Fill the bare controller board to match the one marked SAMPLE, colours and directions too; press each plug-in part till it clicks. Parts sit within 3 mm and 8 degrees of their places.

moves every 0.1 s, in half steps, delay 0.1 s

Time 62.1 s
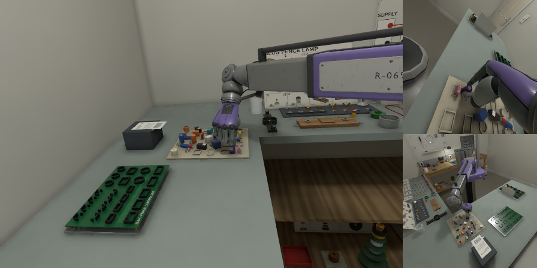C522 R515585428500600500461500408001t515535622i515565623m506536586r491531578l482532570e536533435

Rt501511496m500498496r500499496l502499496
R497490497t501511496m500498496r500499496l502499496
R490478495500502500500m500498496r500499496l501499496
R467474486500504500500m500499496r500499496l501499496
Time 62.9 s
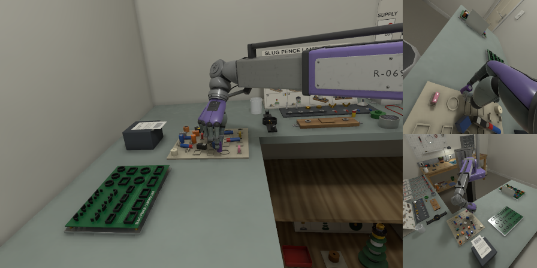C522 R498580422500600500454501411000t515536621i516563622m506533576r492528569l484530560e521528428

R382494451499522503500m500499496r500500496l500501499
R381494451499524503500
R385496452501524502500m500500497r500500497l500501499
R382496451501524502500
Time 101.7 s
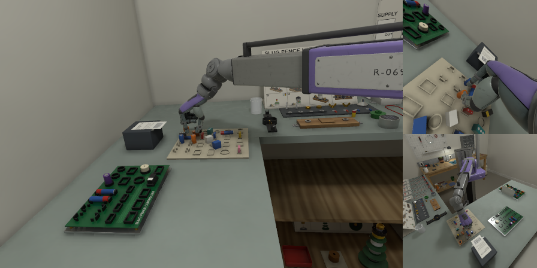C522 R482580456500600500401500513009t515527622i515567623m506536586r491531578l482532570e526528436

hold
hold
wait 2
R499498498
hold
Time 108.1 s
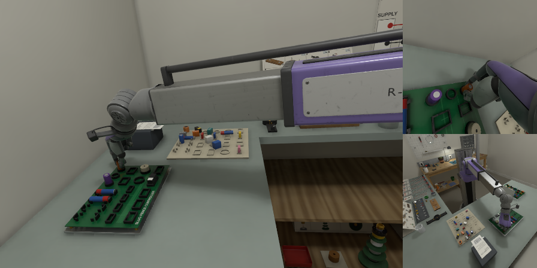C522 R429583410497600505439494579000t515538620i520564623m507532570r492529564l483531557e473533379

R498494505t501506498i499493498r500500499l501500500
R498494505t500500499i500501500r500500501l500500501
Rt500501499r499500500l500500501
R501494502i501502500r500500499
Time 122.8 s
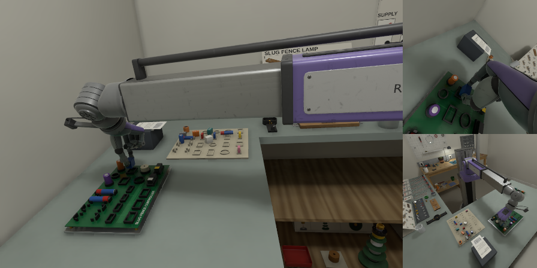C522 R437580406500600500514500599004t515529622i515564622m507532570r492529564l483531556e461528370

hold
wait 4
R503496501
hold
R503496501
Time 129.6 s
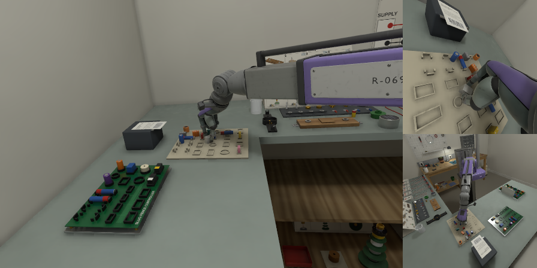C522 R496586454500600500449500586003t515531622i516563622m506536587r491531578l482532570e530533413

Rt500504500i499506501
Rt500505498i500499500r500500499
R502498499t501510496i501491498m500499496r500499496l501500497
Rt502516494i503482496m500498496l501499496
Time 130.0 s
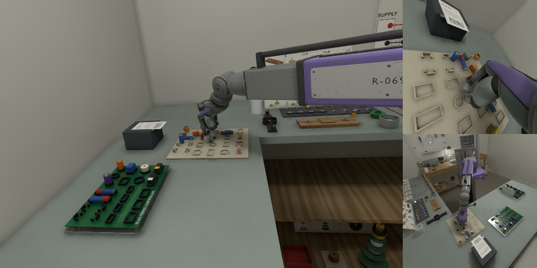C522 R496587454500600500449500586001t515535621i515566623m506536586r491531578l482532570e530533413

Rm500498496r500499496l502499496
R499494498m500498496r500499496l502499496
R495486493m500498496r500499496l501500496
R486480486500496500500m501499496r500499496l501499496
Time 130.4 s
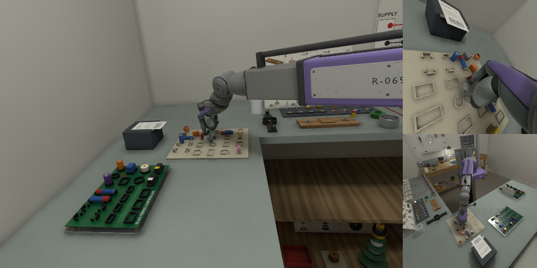C522 R495586453500600500449500586000t515536621i516563622m506534581r492530574l484531564e530532413

R466478463500488500500t502515494m501499496r500499496l501499496
R442482440500480500500m500499496r500499496
R428484424500472500500m500499496r500499496l500500498
R422484418500466500500m500499496r500499496
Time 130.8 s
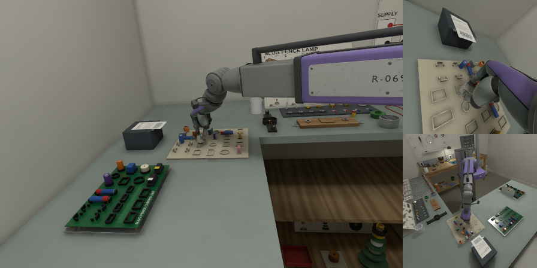C522 R486582444500600500440500580000t515536621i516563622m507532576r492528569l484530560e523529406

R416484415501460502500
R416486415499458503500m500500497r500500497l500501499
R416486413498456501500
R418486413498456501500
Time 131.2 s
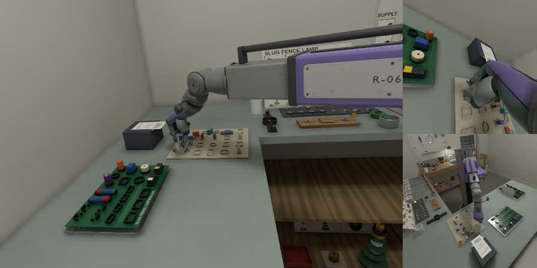C522 R468579426500600501419500559000t515536621i516563622m507532572r492528566l483530558e511527396

R418486415498458501500m500501498r500501498l501501500
R418486415499458503500
R416486413499460503500
R420488418498466501500t503515494r500500497
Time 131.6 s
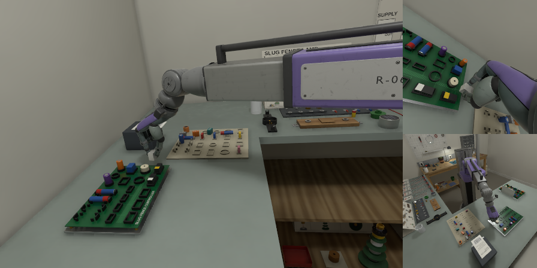C522 R450576407500600501405500531000t515536621i516563622m507533570r492529565l484531557e497525388

R433496431498474501500
R446508445499482503500
R473520472499490503500
R493526492
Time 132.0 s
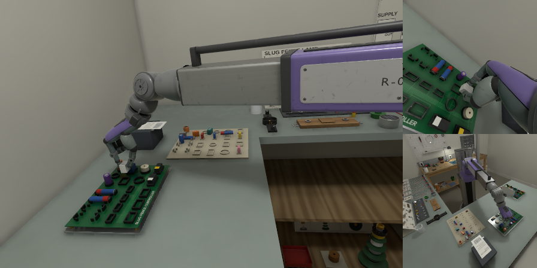C522 R436577393500600501401500514000t516536621i516563622m507533570r492528564l484531556e486526382

R503516501
R503504501
hold
hold
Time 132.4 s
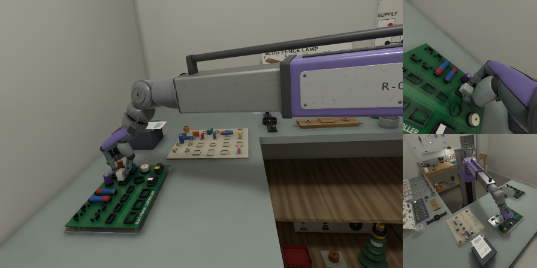C522 R435580393500600500401500513000t516536621i516563622m507533570r492528564l484531556e486528382

hold
hold
R505498502
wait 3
R504500499503502501500
R506504498503502503500
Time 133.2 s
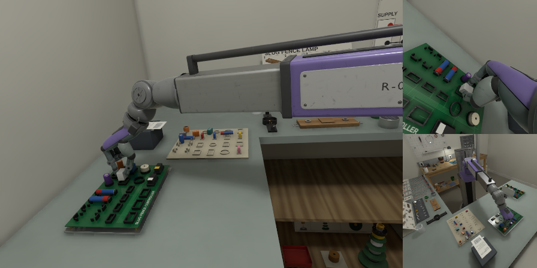C522 R436580393500600500401500513000t516536621i516563622m507533570r492528564l484531556e487529382

R504510499503502503500
R502514499
R502510499
hold
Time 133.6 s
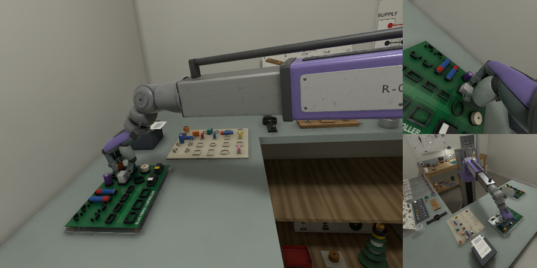C522 R436583393498600502401498515000t516536621i516563622m507533570r492528564l484531556e488531381

hold
R503508501t503518493i502482495
R503514501t504525488i504473491m500500501r499501499
R503518501t504526487i504472490
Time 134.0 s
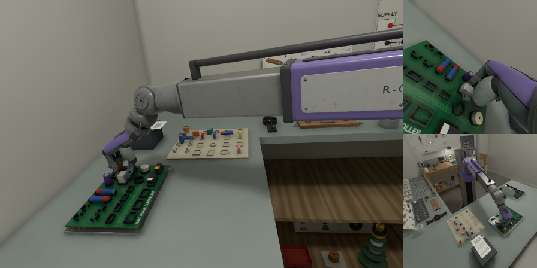C522 R436583393498600502401497515000t516536621i516563622m507533570r492529564l484531556e488532381

R503520501t504528486i505471489
R503518501m500500499r500500498l500500501
hold
hold
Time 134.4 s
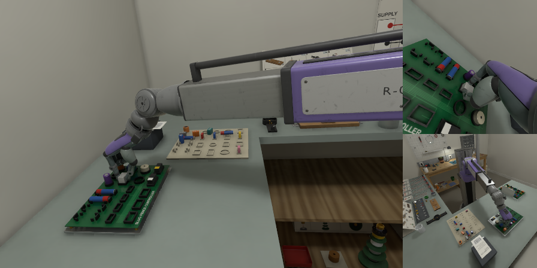C522 R436584393497600502401497515000t516537621i517564623m507533570r492529564l483531557e488533381

R498504501t502514495i502484496r500500499
R496494501t500499500i500499500m500500501r500500501l501500500
Ri500501500
R498496501t500501499
Rt500502499i500502500
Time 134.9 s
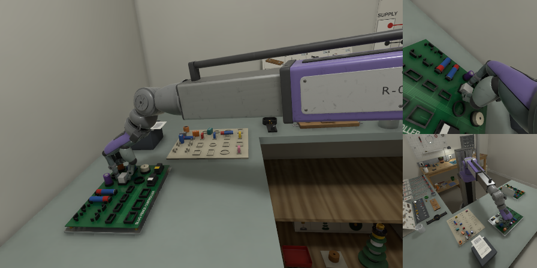C522 R436584393498600502401498515000t516533622i517564623m507533570r492529565l483531557e487532381

R500492500t500501499i500502500r500500499
R502480499t500500499i500503500
R504466505t500502499i500501500
R516464528t500500499i499502500
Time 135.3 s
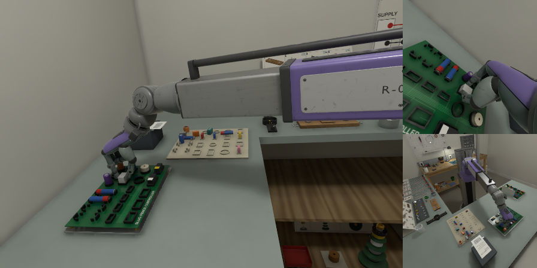C522 R436581393498600502401498515002t516532621i517566623m507533571r492529565l483531556e488528381

R533470556t499496500m500500505r499500503l499500504
R547484585t499495501m500501506r499501506l499500506
R555496601498498501500t499496501m500500509l499500510
R558502609497498499500t499497501i499500500m499502509l500500505
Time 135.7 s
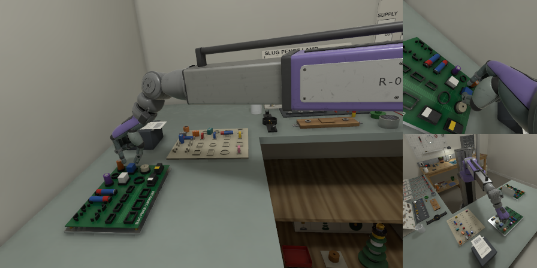C522 R443576407498600502401498514006t516529621i516568623m507533576r492529569l482531561e495526396

R558504609r500501503l501500506
R559504606499500498500m500503505r500501503
R559502606m500501503r500501503l500500504
R557502607499500498500m500501503r500501503l500501502
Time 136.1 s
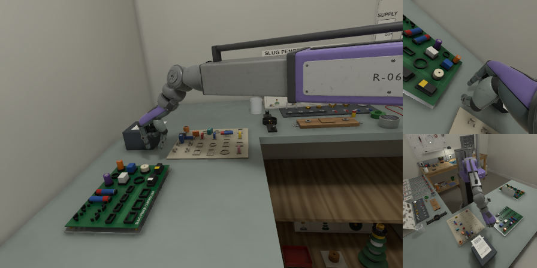C522 R456577430499600500401499514009t515527622i515568623m506535584r492531575l482531567e505526416

R557504607m500501502r500501503l500501502
R553504596
R545504577l500501502
R530504555
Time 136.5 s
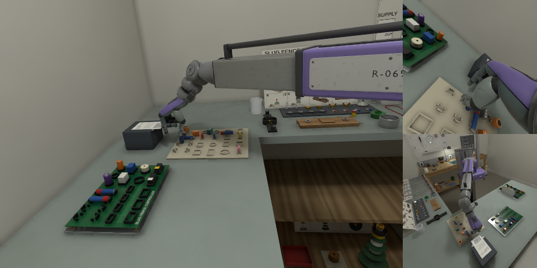C522 R467579452499600500401499513010t515527622i515568623m507536587r492532578l482532569e513527435

R519504536
R511502517501500497500
hold
hold
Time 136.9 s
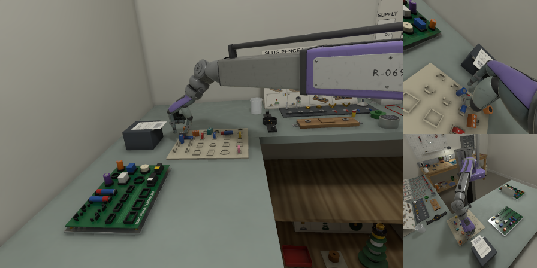C522 R471580459500600500401500513010t515527622i515568623m507536587r492532578l482532570e515528440

hold
R501498497
hold
R501498496
hold
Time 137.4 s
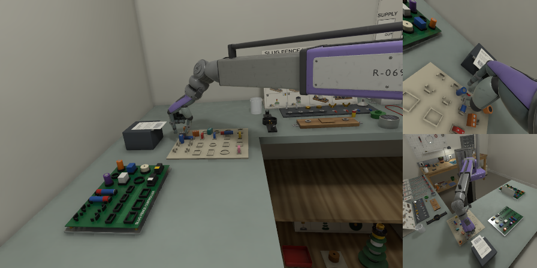C522 R471580459500600500401500513010t515527622i515568623m507536587r492532578l482532570e515528439

hold
hold
R502508499
R500518500
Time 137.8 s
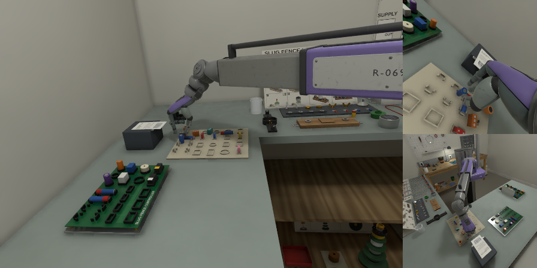C522 R471580458500600500401500513010t515527622i515568623m507536587r492532578l482532570e515528439

R500522500499500503500
R501518497t500502500i500498500
R502512499500500500500t500505500i501495499
R500506500
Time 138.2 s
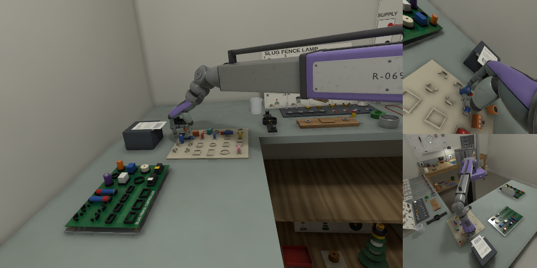C522 R470585458500600500401500513007t515529622i515566623m507536587r492532578l482532570e515532439

R500502500t500504500
R502500499t500504500i500502500
Rt500499500i499503501
hold
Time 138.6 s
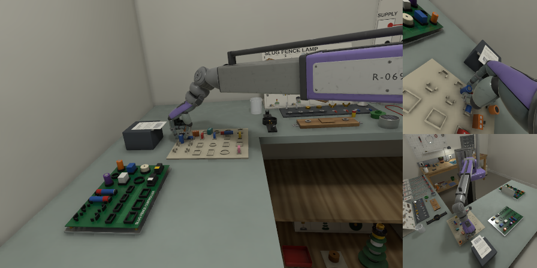C522 R470585458500600500401500513003t515533622i516565622m507536587r492532578l482532570e515533439

hold
R501498497i501497500
Ri501495499
R502494499i501495499
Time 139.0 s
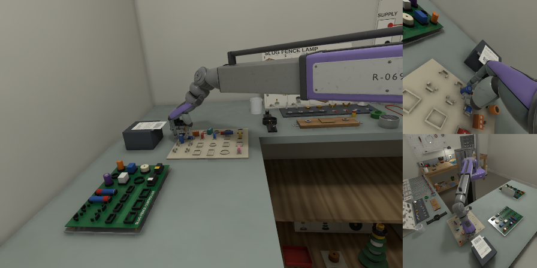C522 R470585458500600500401500513004t515531622i516564622m507536587r492532578l482532570e515533439

R501480497i500498500
R497462492i499502500
R482446473t501506498i500501500m500500499r500499499
R463440450t501515496i501492498m500498496r500499496l501500497
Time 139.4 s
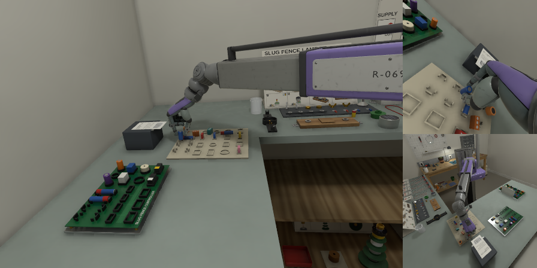C522 R468578456500600500401500513003t515531622i516563622m507536587r492532578l482532570e513527437

R446448426t502519494i502485496m500498496l502499496
R431464408t499496502i499506501m500500501r500500501l500500501
R441480419t499494503i499508502
R473492459t499497503i499505501
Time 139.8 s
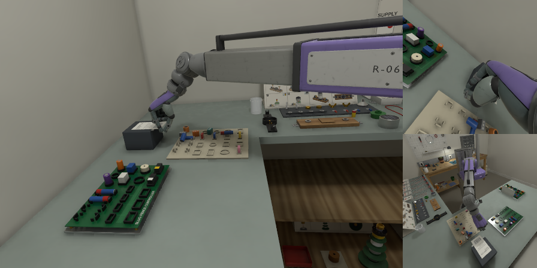C522 R456570439500600500401500513000t515537621i516562622m507536585r492531578l482532569e502520422

R495498491t500503501i501497500
Rt500505500i500497499
R502498499500500500500t500506500i500499500
Ri500498500
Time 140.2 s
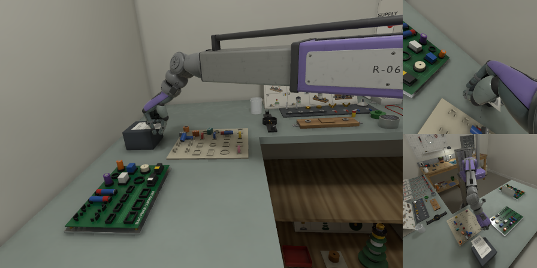C522 R455570438500600500401500513000t515539623i516560622m506536587r492531578l482532570e502520421

R505498502i501496499
R516500515503502503500i501495499
R529504532509502507500t500497499i500501500
R549516553518504515500t499493499i499506501
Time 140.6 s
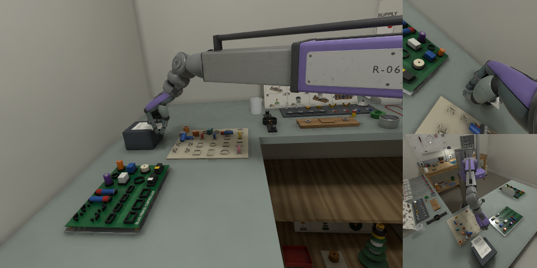C522 R457571441498600503401498514000t516539623i517556621m506537587r492531578l482532570e505521422

R561526569525506521500t499490499i498509502
R564530573525508521500t500490499i499509501
R557530565523506517500t500493500i499506501
R539524543515504512500
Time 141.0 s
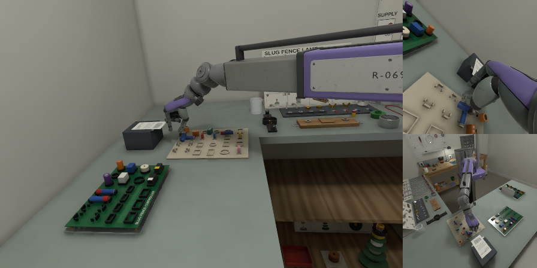C522 R470577457484597520403481517008t515528622i515567623m507536586r492531578l482532570e522531427

R524516525508502506500
hold
R503500501
hold
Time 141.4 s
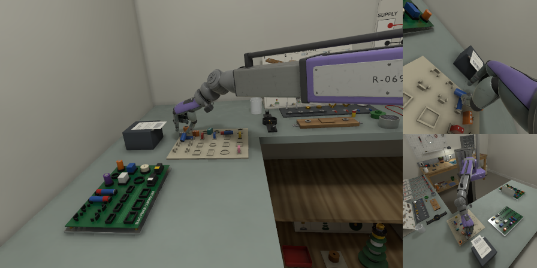C522 R472580460482595524404478517010t515527622i515568623m507536586r492531578l482532570e525534428

hold
R502498499
hold
R503498501
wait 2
R501492504491496503500
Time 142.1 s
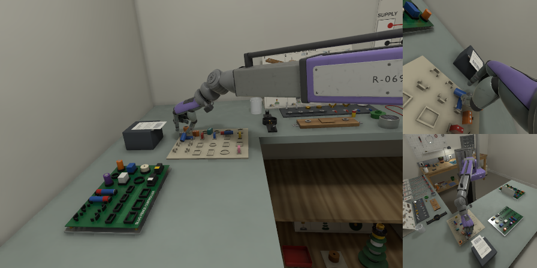C522 R473580460482595524404478517010t515527622i515568623m507536586r492531578l482532570e525534428

R500490506480492505500
R501496508476490504500
R502504506478490504500
R501504502486494503500
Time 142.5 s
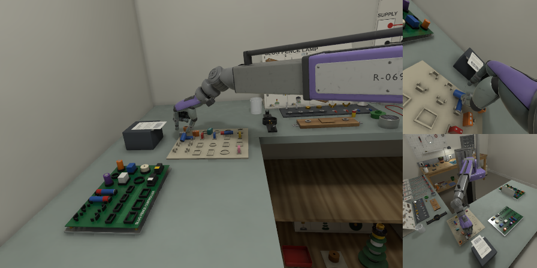C522 R472579461478597508404477514010t515527622i515568623m507536586r492531578l482532570e526534437

hold
hold
R503496501494500500500
R504492505485502499500
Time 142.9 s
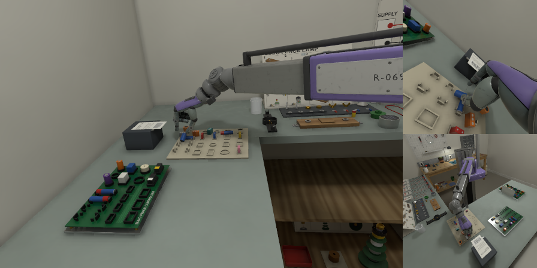C522 R472579461478597504404477514010t515527622i515568623m507536586r492531578l482532570e526534439

R503490508473504501500
R503494509461504503500
R504498511449504506500
R505500513444506505500
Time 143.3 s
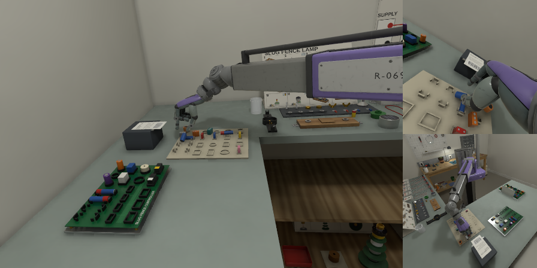C522 R473578462475594478405481523010t515527622i515568623m507536586r492531578l482532570e526535450

R504502511449506506500
R503504509460504506500
R502506506472502506500
R503508503482502504500
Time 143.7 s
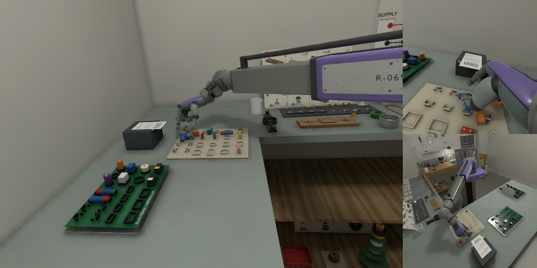C522 R473579464471582451406485531010t515527622i515568623m507536586r492531578l482532570e527541461

R503504501
hold
hold
hold
R499510498499498498500
